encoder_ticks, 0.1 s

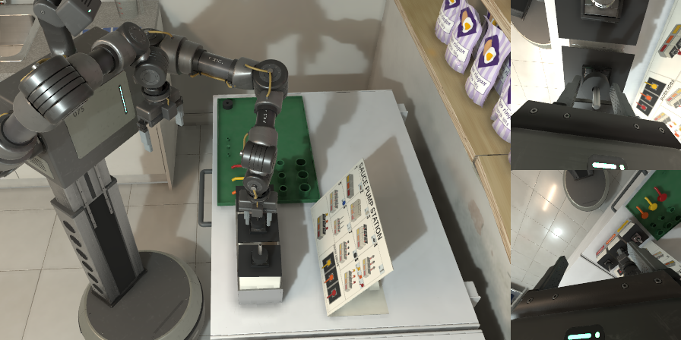R joints 136 -4 -87 112 -68 41 -144, 313 48 542, 0 0 -100, 0 100 0, 110. L joints 88 20 -109 91 -71 -2 101, 531 167 199, 0 1 -100, 86 50 0, 54. Torso joints 941. Base. Camera 1050 -587 1434, -39 55 -74, 82 58 0
3591,2003,1053,3327,1279,2511,407,110,3052,2277,805,3082,1244,2025,3198,54,941,0,0,2048

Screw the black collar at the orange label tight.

3592,2004,1054,3327,1279,2512,407,110,3053,2277,806,3085,1243,2025,3200,40,941,0,0,2048
